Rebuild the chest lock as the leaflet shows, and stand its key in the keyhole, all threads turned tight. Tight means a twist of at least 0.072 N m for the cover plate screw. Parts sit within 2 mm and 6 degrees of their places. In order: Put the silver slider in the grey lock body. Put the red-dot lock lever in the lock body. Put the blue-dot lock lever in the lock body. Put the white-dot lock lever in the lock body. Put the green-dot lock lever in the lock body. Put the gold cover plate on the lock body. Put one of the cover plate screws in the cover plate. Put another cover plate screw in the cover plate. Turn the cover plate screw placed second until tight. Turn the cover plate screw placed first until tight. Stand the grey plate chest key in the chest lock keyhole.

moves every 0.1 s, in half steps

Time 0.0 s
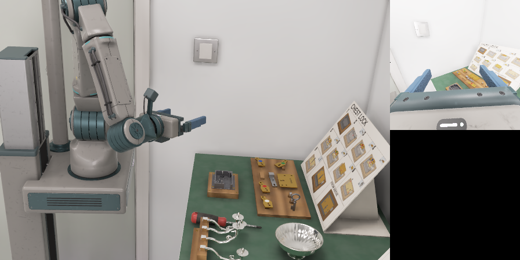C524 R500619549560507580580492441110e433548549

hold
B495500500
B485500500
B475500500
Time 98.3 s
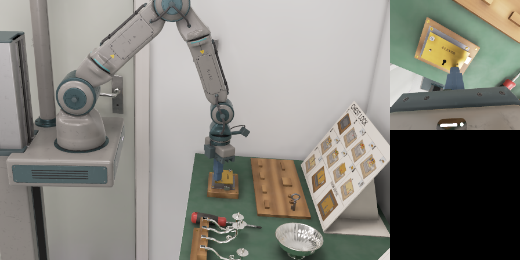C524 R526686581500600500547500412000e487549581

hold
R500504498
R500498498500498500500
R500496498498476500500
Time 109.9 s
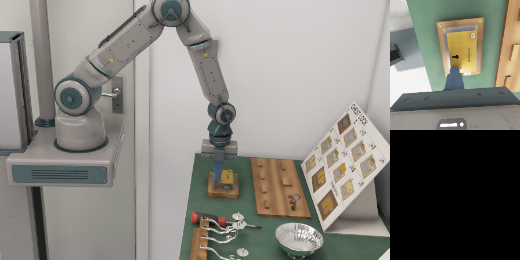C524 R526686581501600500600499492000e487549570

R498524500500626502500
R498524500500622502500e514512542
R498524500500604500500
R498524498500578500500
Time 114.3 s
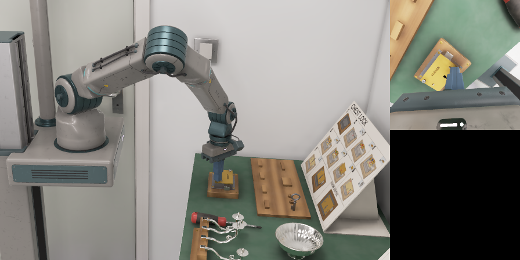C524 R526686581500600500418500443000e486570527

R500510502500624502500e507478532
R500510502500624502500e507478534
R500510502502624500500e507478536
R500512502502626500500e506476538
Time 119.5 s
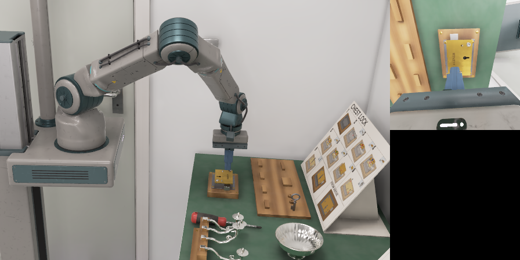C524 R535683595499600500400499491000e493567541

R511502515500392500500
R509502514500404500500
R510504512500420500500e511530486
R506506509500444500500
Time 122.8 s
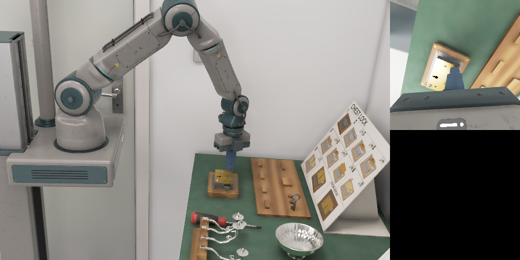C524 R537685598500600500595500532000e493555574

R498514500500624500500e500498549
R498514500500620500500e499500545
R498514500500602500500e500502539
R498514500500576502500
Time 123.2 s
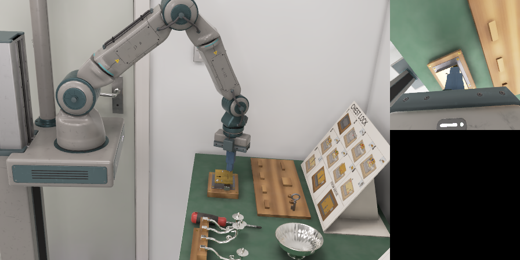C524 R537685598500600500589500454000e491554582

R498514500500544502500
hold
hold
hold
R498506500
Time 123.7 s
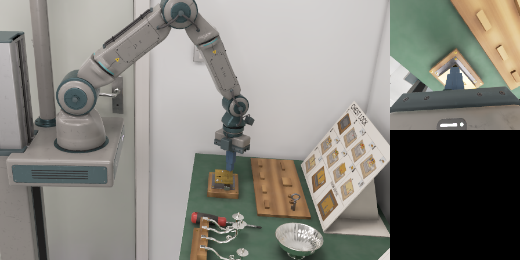C524 R537685598500600500578501438000e491553584

R498498500498496500500
R498494500498472500500
R498494500500444500500
R500496498502414500500
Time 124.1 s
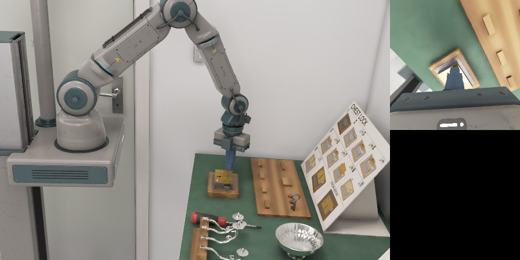C524 R536685598500600500589500454000e491553583

R500500500502392500500e508506453
R500500500500380500500
R500500500500378500500
R500500500500378502500e509514449
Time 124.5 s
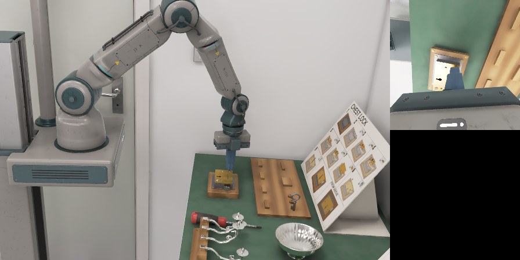C524 R537684598500600500598500522000e492554574

R500500500500378502500
R500500500500378500500
R500502500500378500500e506520450
R500502500500378500500
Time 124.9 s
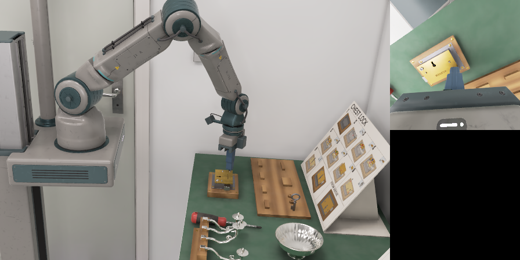C524 R536684598500600499537501593000e493557564

R502500498500378500500
R500500502500378500500
R500500502500378500500e506528450
R500502500500378502500
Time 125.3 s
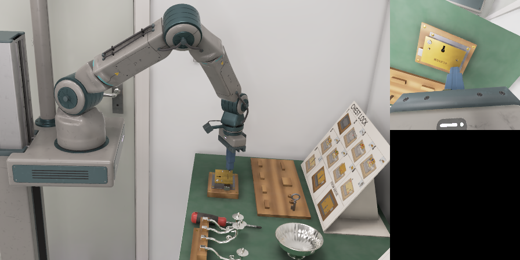C524 R537684598500600499453501588000e494562554

R500500498500380500500
R500500500500378500500e504530460
R498500502500378500500
R500500500500378500500
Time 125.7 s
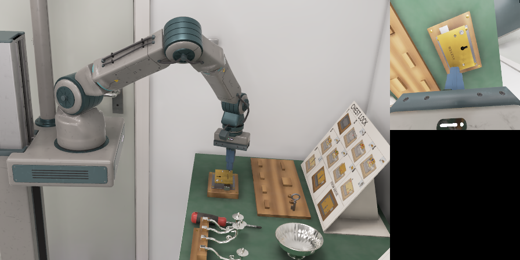C524 R537684598500600500402500522000e495568546

R500500500500378500500e504532464
R500500500500378500500
R502502498500384500500
R502504500500418500500e502524480
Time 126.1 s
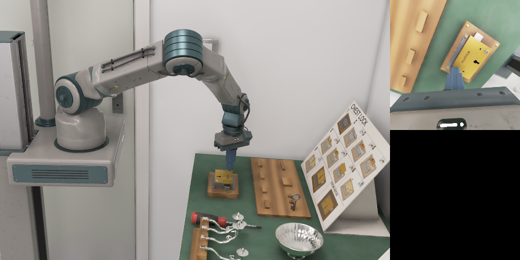C524 R537685598500600500419500441000e496574539

R500506502500458500500
R498510500500494500500
R498512500500520500500
R500510502500562500500
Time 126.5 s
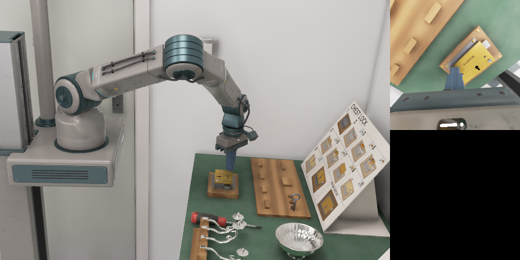C524 R537685598500600500427500431000e496576538

R500512502500600500500e503484523
R500512500500620500500e502480527
R500512500500624500500e502478531
R498512500502624502500
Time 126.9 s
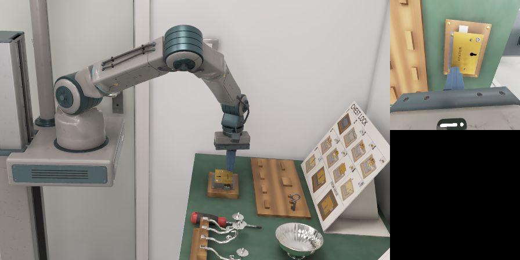C524 R537685598500600500401500489000e496571543

R498512500502624502500
R498512500500626502500
R498512500500626502500e501476543
R498512500500624500500e500480541
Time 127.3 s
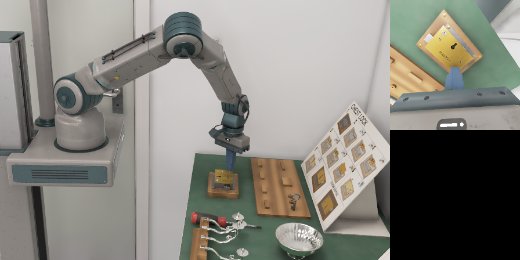C524 R537685598500600500427500569000e495565552

R498512500500624500500e499480543
R498512500500626502500e500480547
R498512500500626502500e500482549
R498512500500624502500e497482551
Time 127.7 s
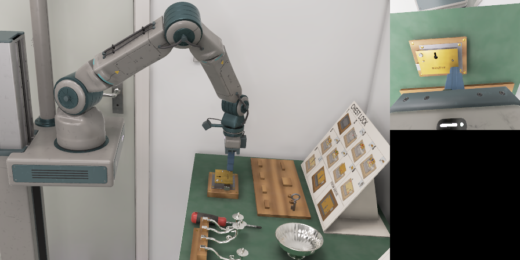C524 R537686598500600500505500600000e495560560

R496512499500624500500e497486551
R496512499500626500500
R496512499500626502500
R496512499500624502500
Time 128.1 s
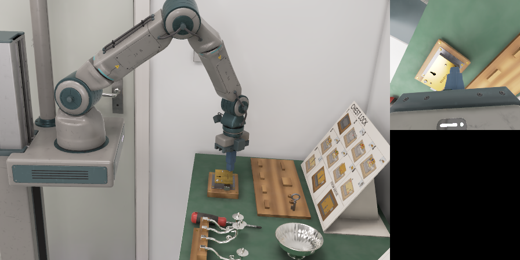C524 R537686598500600500579500561000e493556570

R496512499500624502500e498494549
R496512499500624500500e498496547
R496512499500622500500e498498547
R496512499500602502500
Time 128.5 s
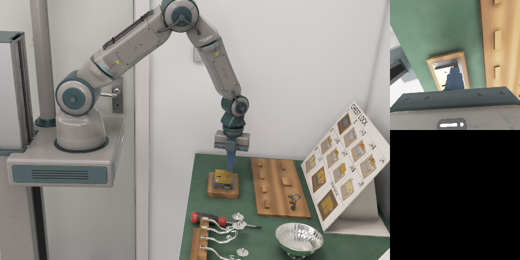C524 R537686598500600500595500470000e492554580

R496512499500578502500
R496512499500544502500
hold
hold
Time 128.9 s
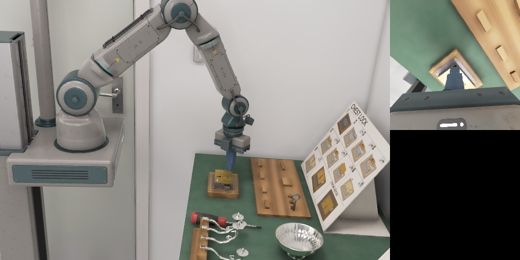C524 R537686598500600500579500438000e491553584

R496504499
R496498499500498502500
R496494499500474502500
R500494500500446500500
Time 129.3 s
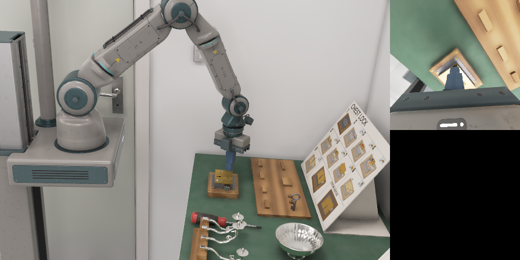C524 R536685598499600500583501444000e491553583

R502496500500414500500e504502464
R500500500500392500500
R500500498500380500500
R500500500500378500500
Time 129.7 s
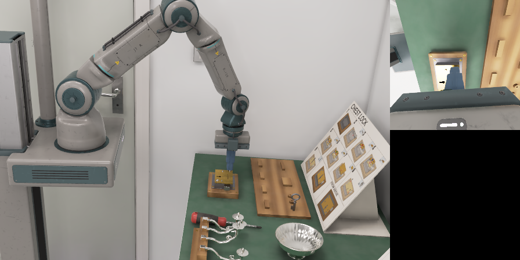C524 R536685598499600499599501511000e492554576

R500500502502378500500e509514447
R500500500502378502500
R500500498500378500500
R500502500500378500500e506522450
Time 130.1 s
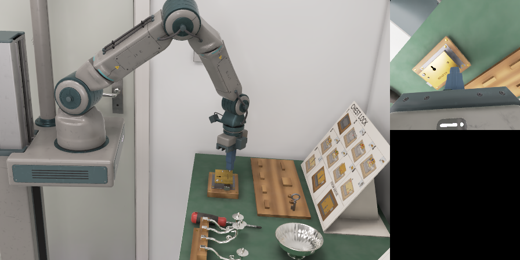C524 R537685598499600500556501583000e493557566

R500500502500378500500
R500500498500378500500
R500500500500378500500e506526452
R500502502500378500500
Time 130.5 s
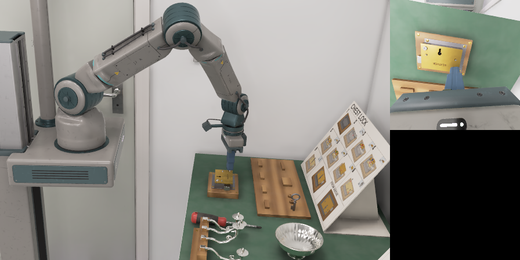C524 R536685598500600499473500596000e494562556

R502500500500380500500
R500500500500378500500e505530458
R500500500500378500500
R500502500500378500500
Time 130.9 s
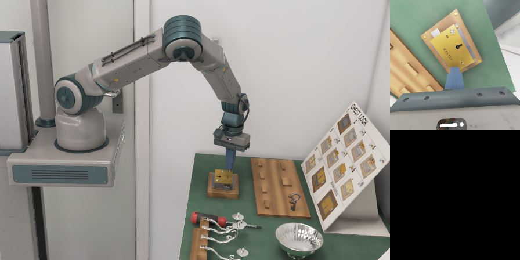C524 R537685598500600500414500552000e495568547

R500500500500378500500e504532464
R500500502500378500500
R500500498500378500500e503534466
R500502500500384500500
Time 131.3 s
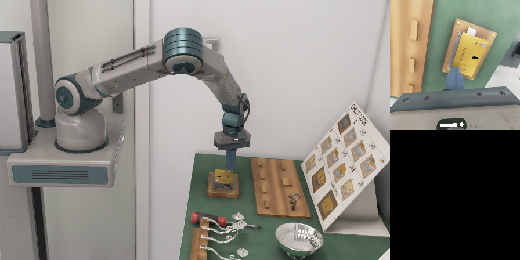C524 R537685598500600500405500468000e496574540

R500504500500418500500
R500506500500458500500
R500510500500494500500
R500512500500520500500e503504503
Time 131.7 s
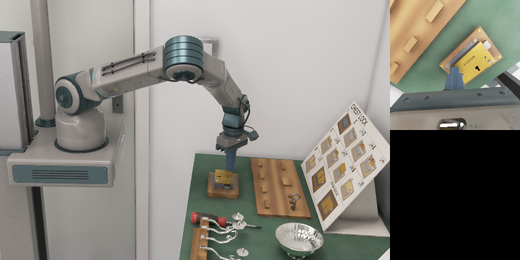C524 R537685598499600500432500427000e496577538

R500510500500562500500e504494511
R500510500500600500500e502484521
R498510500500620500500e502476531
R498510500500624500500e501474535
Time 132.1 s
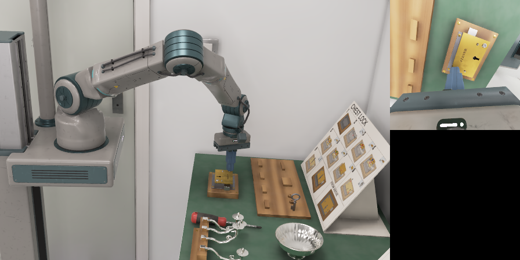C524 R537686598500600500405500468000e496573541

R498510500500626502500e501476535
R498510500500626502500e500476537
R498510500500624502500e500474539
R498510500500624500500e501476541
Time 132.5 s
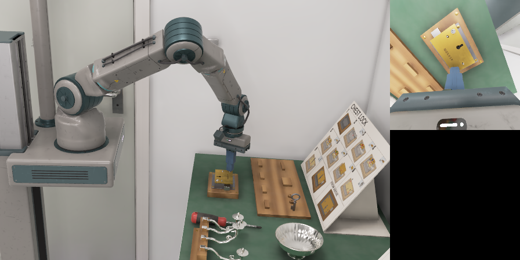C524 R537686598500600500420500560000e496567548

R498510500500624500500
R498510500500626502500
R496510499500626502500
R496510499500624500500e499482545
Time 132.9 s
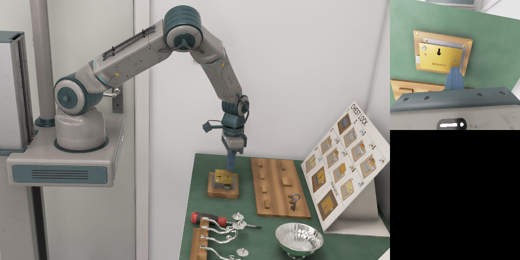C524 R537686598500600499484500599000e495561558

R496510499500624500500
R496510499502626502500
R496510499500626502500
R496510499500624502500
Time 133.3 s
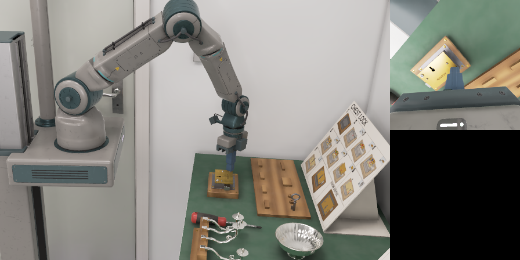C524 R537686598500600500564500576000e494557567

R496510499500624500500e498490549
R496510499500626500500e498494547
R496510499500626502500e497496551
R496510499500620502500e497498551
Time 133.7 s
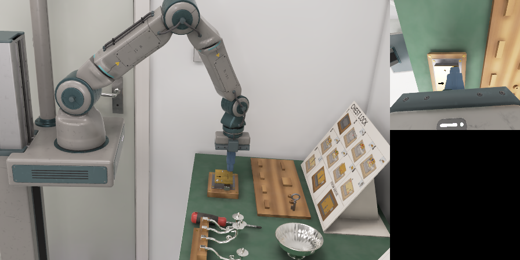C524 R537686598500600500599500490000e492555576

R498510500500602502500e499500543
R498510500498578500500e502502531
R498510500498544500500e502504519
Re502504509
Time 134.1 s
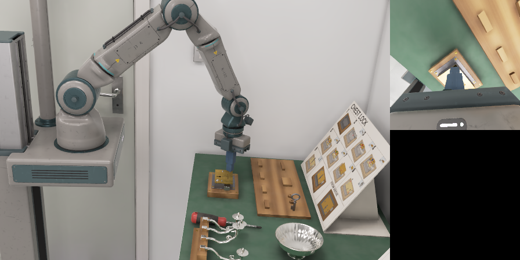C524 R537686598500600500579500439000e492554582

hold
hold
R498504500
R498498500500498502500
R498496500500474502500
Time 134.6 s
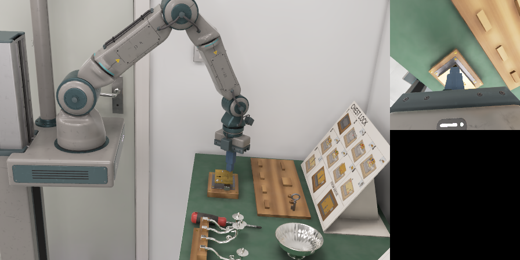C524 R537686598500600500579500439000e491554582

R498494500500446500500
R500496500502414500500
R500498500502392500500
R500500500500380500500e508510451
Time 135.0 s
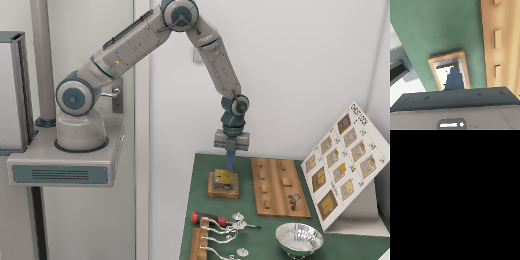C524 R537685598499600500598501479000e492554577

R500500500500378500500
R500500500500378500500
R500500498500378500500
R500502500500378500500e507520448
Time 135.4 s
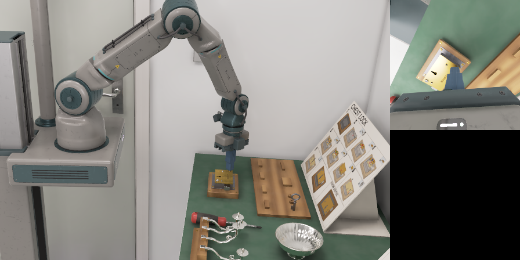C524 R537685598500600500572500569000e493556567

R500502500500378502500
R502500500500378502500
R500500502500378500500e506524452
R500500502500378500500
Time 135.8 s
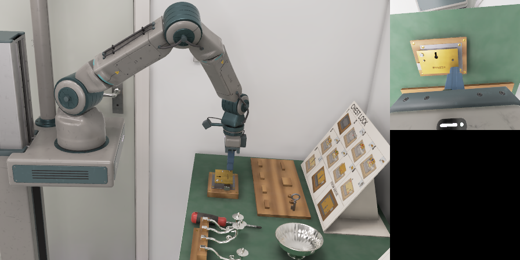C524 R537685598500600499494501600000e494561557

R500500498500380500500
R500500500500378500500e505530456
R500500500500378500500
R500502500500378500500
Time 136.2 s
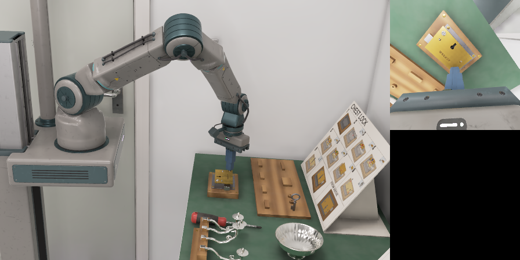C524 R537685598500600499420500561000e495567548

R500500500500378500500e504532462
R500500500500378500500
R500500500500378500500
R500500500500378500500e502532470
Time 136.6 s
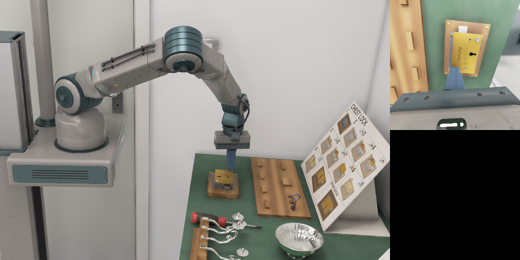C524 R537685598500600500402500479000e496573541

R500500502500384500500
R500504500500418500500
R500508500500458500500
R500510500500494500500
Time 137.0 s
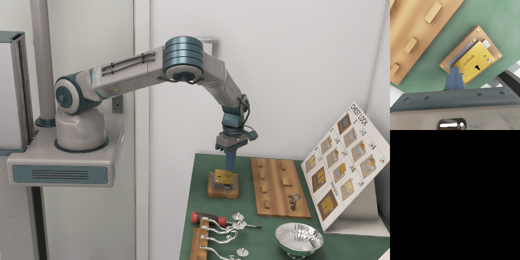C524 R537686598500600500431500428000e496577537

R500512500500520500500e504506501
R500510500500562500500e504496511
R500510500500600500500e502484521
R500510498500620500500e502476531
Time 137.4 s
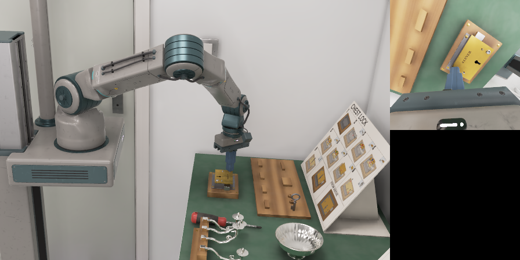C524 R537686598500600500409500458000e496576539

R498512498500624502500e502476531
R498512498500626502500e501476533
R498512498500626502500e501476535
R498512498500626502500e500474539
